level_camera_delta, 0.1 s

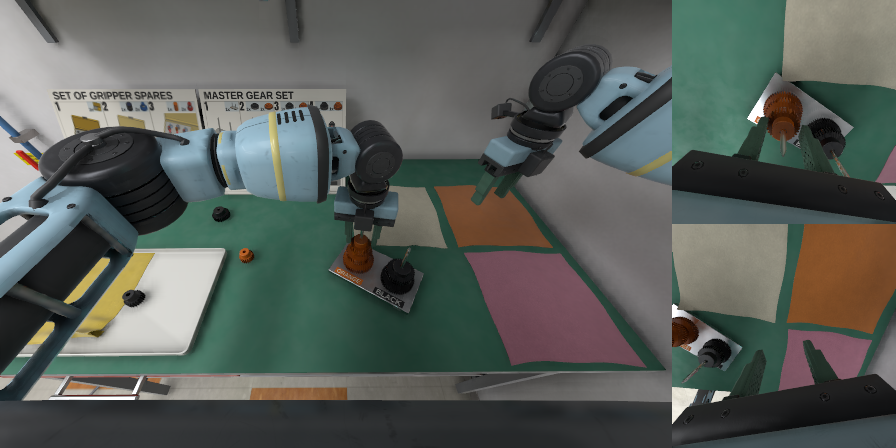R 319 307 352, 0 100 0, 94 0 34, 53. L 56 387 300, 1 100 0, 98 -1 -18, 44. Base. Head 0 49. Camera 1310, 0 75 66, 100 0 0

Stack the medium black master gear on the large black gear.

R500500500 L499488500 B500500500 E500500
